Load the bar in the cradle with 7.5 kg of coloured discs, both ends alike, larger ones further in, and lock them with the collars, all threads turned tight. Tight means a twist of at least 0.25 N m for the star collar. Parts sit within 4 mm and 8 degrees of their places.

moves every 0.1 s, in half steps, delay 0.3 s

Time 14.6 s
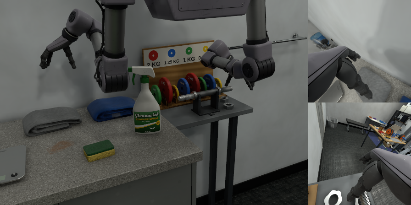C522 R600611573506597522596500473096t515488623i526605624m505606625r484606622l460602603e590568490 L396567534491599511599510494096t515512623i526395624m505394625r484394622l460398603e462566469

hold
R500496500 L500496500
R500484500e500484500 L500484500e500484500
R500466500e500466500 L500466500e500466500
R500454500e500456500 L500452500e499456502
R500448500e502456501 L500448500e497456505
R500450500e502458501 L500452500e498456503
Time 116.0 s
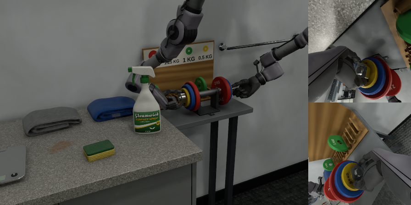C522 R589615568407500463481585550025t510520624i523575625m505544569r489540561l473538555e671531531 L524614543597495523486409539026t512482624i523426625m505456568r489460561l473462555e523536508

R499500497448500478500t512545481m500500497r500501498l500501498 L499500497535508511500i496545479m500500497l500499498
R499500497445500479500 L499502497536504514500t509457484i496544480r500499498l500499498
R499500497445500479500 L499500497536500514500
R499500497443500478500i496456480m500501498r500501499l500501499 L500500496536498514500t509458484i496543480m500499499r500499499l500499499
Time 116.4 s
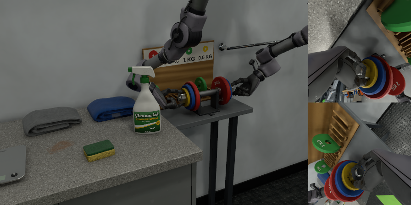C522 R589614567407500463492597522025t511520624i523576625m505544566r488541558l473538554e670532530 L524614543599498514495402520026t512482624i523426625m505456565r488459558l473462553e527538505

R499500497445500479500 L499500497534500513500t509458485i497543481r500498499l500499499
R499500497445498479500 L499502497534500513500m500499499
R499500497447498480500t511545481r500501499l500501499 L499502497536500514500l500499499
R498500499448498478500 L499500497536498514500
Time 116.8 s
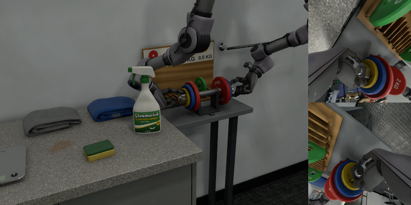C522 R588614567407500464507598483025t511520624i523576625m505544563r488542557l472539552e668534535 L524615543599505514506400495027t513483624i523426625m505456563r488458556l472461552e532541495

R498500499446500477500 L501502498536498514500
R498498499445500479500 L501502498534498513500
R498498499447500480500 L501502498534500513500
R498500499447498480500t512545481 L501502498535502516500
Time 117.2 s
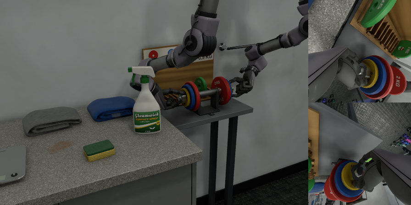C522 R588614568407500463521583448026t512520624i523576625m505545563r488543556l472540551e664538544 L524615543598511516515406470027t515483624i523426625m505455563r488457556l472459551e536543486

R498500499445498479500 L501500498534502518500
R498500499447500480500t512546480i497455479 L501500498534502518500
R498500499456500483500 L501500498527502514500
R499498497 L500502500514500508500t504456483i497545479
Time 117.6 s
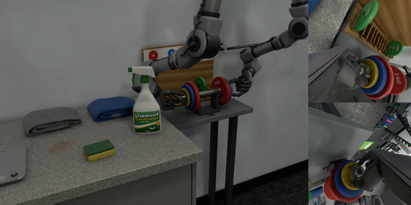C522 R588613568407500463531553421026t512520624i523576625m505545563r488543556l472540551e659541553 L524615543597517518524418448027t516483625i523426625m505455563r488457556l472459551e538543479

hold
L502500501t502454481i496546477
Li496547477
Rt516545480i496454479 Lt501455482
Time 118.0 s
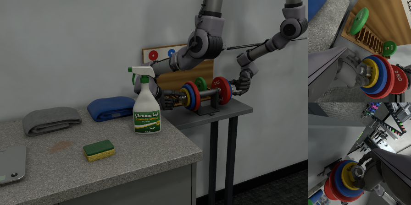C522 R588613568407500464535531411025t510521624i523576625m505545563r488543556l472540551e653543561 L524615542596521519528428436027t519483624i523426625m505455563r488457556l472459551e539543475

Rt509525494i497475494 Lt500476494i498526492
Rt499500500i500499500 Lt500501500i500501500
Rt500499500i500501500 Li500499500
Li500499500
R500500500t501501500i500501500 Lt500499500i500499500
R500500500498500499500t501500500 Lt501500500
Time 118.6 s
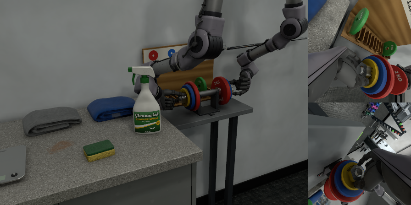C522 R588613568407500463535531411028t509518624i523577625m505545563r488543556l472540551e653543561 L524615542596521519529428437030t519485624i523424626m505455563r488457556l472459551e539543475

Rt501497500i501504500m500500501 Lt501504500i501495500m500500501
Rt504491500i501509500m500499505r500498505l500499504 Lt499508500i501492500m500501505r500502504l500501504
Rt505491500i501508500m500498507r500497506 Lt497507500i501494500m500502507r500501505
Rt504495500i500503500m500498508r500497507l500499504 Lt495505500i500498500m500502507r500501505l500501504
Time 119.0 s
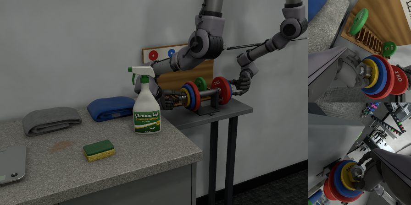C522 R588613568407500463535529411030t509517624i523579625m505545563r488543556l472540551e653543561 L524615543596522520529429436032t519486624i523423626m505455563r488457556l472459551e539543475

R500502500510500503500t502500500i500499500m500500506r500499505l500499504 L500500500493498496500t497499500i500501500m500500506r500501506l500501504
R502502501523500509500i500497500m500501504r500500504l500499504 L498502499478498489500t499497500i500502500m500499504l500501504
R503500499541500517500l500499503 L499502502462498482500m500499503r500501504l500501504
R503500499560500524500i500497500l500499502 L499500502445498475500t500498500l500501502
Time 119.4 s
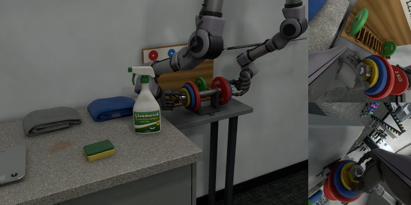C522 R588613568407500463535530411041t514509624i524586625m505543571r489539563l473539555e653543561 L524615543596521520529428437041t515493624i524416626m505457570r488458561l473461555e539543475

R502500497572500528500m500500501 L499500502435498473500
R502502497576500529500 L499500502430500473500
R501502498578502530500t500501500 L499500502428500472500
R500502500577502531500 L500500500428498472500
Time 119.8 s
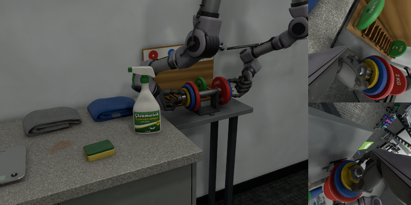C522 R588614568407500463529563428039t515510624i524583625m505544573r489540566l473538559e658541554 L524615542598512517518409463038t515490624i524418626m505456574r489460566l473462559e537543481

R501502498568500526500 L499500497435496476500
R501502498553502520500 L500500500448496481500
R498502499534502513500t500502500i499496500 L500500500468496488500t500498500i500503500
Rt500506500i499493500 Lt500495500i499507500
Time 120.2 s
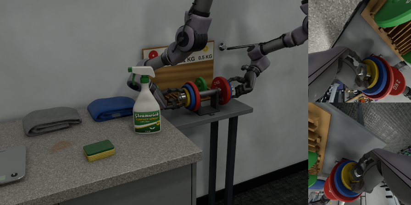C522 R589614567407500463511596473037t515511624i524582625m505544574r489540566l473538559e666536540 L524615542599500515498401513038t515490624i524418626m505456574r489460566l473462559e530540498

R500500500503500502500t500509500i499490500 L501500498t500491500i499510500
Rt500510500i499489500 L500500500500502500500t500490500i499511500
Rt500505500i500501500 L500500500t500501500i500501500
Rt502514498i499484497m500500499r500500499l500500499 Lt501484497i499517495m500500499r500500499l500500499
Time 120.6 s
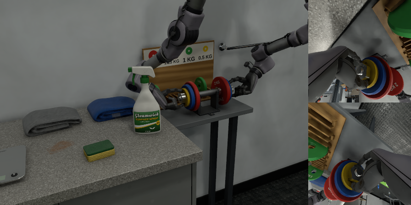C522 R588614567407500463503600494030t515516624i523577625m505544574r489540566l473538559e668534534 L524614542598496518490406532030t515485624i523424626m505456574r489460566l473462559e524536507

Rt503531491i497467489m500500497r500500497l500500497 Lt503467491i497534487m500500497r500500497l500500497
Rt505544483i496455480 Lt504454483i496544479
R501500498489500496500m500500497r500500497 L500500500510502503500t505455483m500500497r500500497
R501500498472500488500t506545482i496454478m500500497r500500497l500500498 L500500500527506509500t506454482i496545478m500500497r500500497l500500498
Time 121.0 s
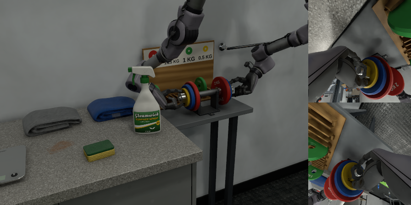C522 R589614567407500463502600494027t515518624i523577626m505544574r489540565l473538559e668534534 L524615542598495518490406532028t515484624i523426625m505456574r489460565l473462559e524536508

R501500498459500483500t508544482i496453478m500500497l500500498 L500500500542508516500m500500497l500500498
R502500497451500480500m500500497r500500497l500500498 L500500500547504519500m500500497r500500497l500500498
R503500495448500481500t514543482m500500497r500501497l500501498 L500502500549500520500m500500497l500499498
R504498493448500481500 L501502498547498519500t502455482m500500497r500499497l500499498
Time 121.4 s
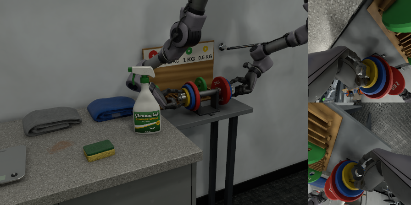C522 R588614568407500463507598482024t509521624i523576625m505544569r489540561l473538556e668535536 L524614543599498514495402521026t515482624i523425625m505456569r489460561l473462555e526538505

R504498493448498481500t519542483i496454479m500500497r500501498l500501498 L504502493547500519500
R503498490447498480500t520541483m500500497r500501498l500501498 L506504490547500519500t501456482m500500497r500499498l500499498
R500500504449500479500 L504506493547500519500
R497502510451500480500t513539485i497461483m500501498r500501499l500501499 L504506493547498519500
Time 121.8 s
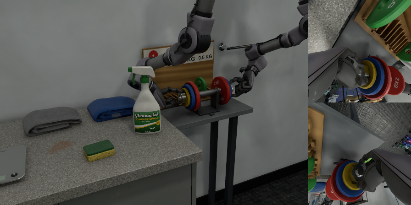C522 R588614568407500464519585450022t505523623i523576625m505544566r488541558l473539553e665538543 L524614544599506514508401489025t518481624i523427625m505456566r488459558l473461553e533542493

R499502506463500485500t512536487i497464485r500502499l500501499 L508508486536498514500t502456482i497538481m500499499r500499499l500499499
Rt514533489i497467487 L508510486517500507500t500459484i497535483
R499502506494500499500t516528492i498470489 L508510486t498461486i497533485r500499499
Rt516525494i498474491 Lt497463487i497531486
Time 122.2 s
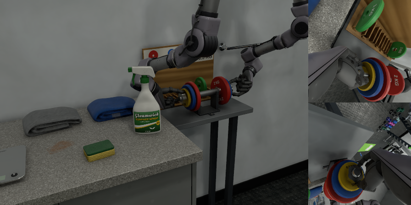C522 R588613567407500463530559425018t501524622i523570624m505544563r488542556l472540551e660540551 L523614544597514518520412457022t521481624i522433624m505456563r488458557l472460551e537543483

Rt516522495i498476492 Lt497465488i498530487
Rt515519496i498479493m500500501r500499501l500500501 Lt498481496i499516495
Rt513508500i499492498m500499505r500498504l500499504 Lt499500500i500501500
Rt511493502i501506501m500498508r500498506l501498506 Lt499500500i500499500
Rt510488502i501512501m500500506r500497508l500499505 Lt499500500
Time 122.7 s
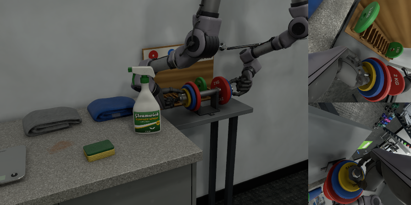C522 R588613567407500463531555423018t500525622i523570625m505545563r488543555l472540551e658541553 L523614544597514518521414454022t523481624i522433624m505455563r488457555l472460551e537543481

Rt511487502i501512501m500500506r500498507l500499504 Lt498499500
Rt512491501m500500505l500499503 Lt497499500i500501500
Rt506496501 Lt496502500i500497500m500500501r500500501
Rt502500500i500500499 Lt493504500i501491501m500501505r500502505l500501504
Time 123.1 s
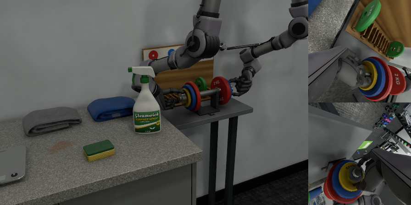C522 R588613567407500463531555423028t507517623i523576625m505543570r489541561l473538556e658541554 L524615543597515518521414454028t525485624i523429625m505455563r488457555l472460551e537543480

Ri500499500 Lt491505499i501488500m500502507r500501505
Lt492503499m500502507r500501505l500501504
Lt496501500i500497500m500500506r500501505l500501504
Lt500499501m500499504r500501505l500501504
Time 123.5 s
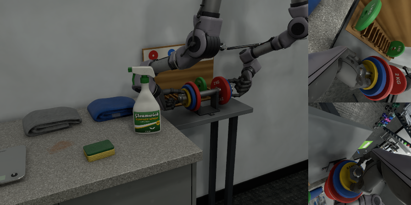C522 R588613567407500463531555422039t516509625i524583626m505543574r489540566l473538559e658541554 L524615542597515518522414454033t521488624i523425625m505456564r488458557l472460551e538543480

R507500504t500496500i501504500 L495500497t501502501i500498501m500499503l500501504
R517500510500498500500 L483498490500498500500t501503500i500497500
R531498518500496500500 L469494482500496500500i500497500
R545496526500494500500 L457486475498494499500
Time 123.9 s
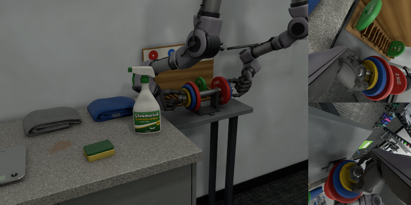C522 R588613567407500463531555422038t515510624i524582626m505543574r489540566l473537559e658541554 L524615542597515518522414454039t514491624i524417625m505457573r489460564l473462557e538543480

R553496529 L457462475491494495500
R552498526500498500500 L463426480482498492500
R550500522 L471402485474500489500
R548500521 L477396488472500488500
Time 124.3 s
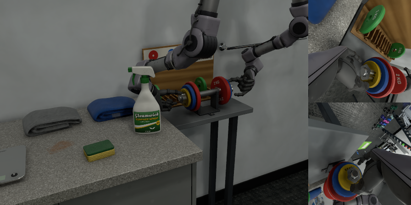C522 R596613572408500461533555423043t515507624i524586626m505543574r489540566l473537559e663540560 L517613538597514521523413456044t515494624i524414626m505456574r489459566l473462560e533542475

R544500519 L478404489475500487500
R534500513 L483428493481502489500
R520500509 L489454496488502493500
R509500505
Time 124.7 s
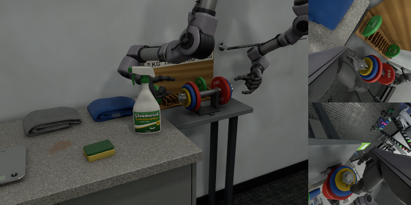C522 R605613576408500460533555423043t515507624i524586626m505543574r489540566l473537559e668538563 L512595536597512520518406470044t515494624i524414626m505456574r489459566l473462560e530540468

hold
L500500500
hold
hold
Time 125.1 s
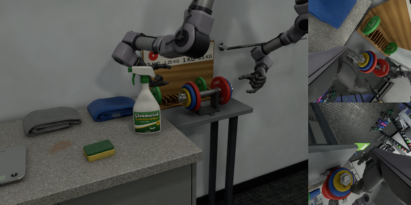C522 R610613578408500460533555423043t515507624i524586626m505543574r489540566l473537559e670537566 L509585534598509518513403479044t515494624i524414626m505456574r489459566l473462560e526538466

hold
hold
hold
hold
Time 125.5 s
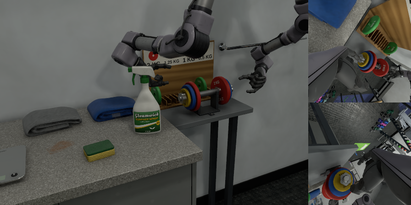C522 R610613578408500460533555423043t515507624i524586626m505543574r489540566l473537559e670537566 L509584534598509518513403479044t515494624i524414626m505456574r489459566l473462560e526538466

hold
hold
hold
hold
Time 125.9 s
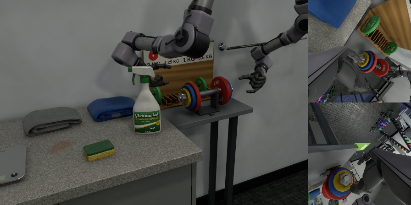C522 R610613578408500460533555423043t515507624i524586626m505543574r489540566l473537559e670537566 L509584534598509518513403479044t515494624i524414626m505456574r489459566l473462560e526538466

done
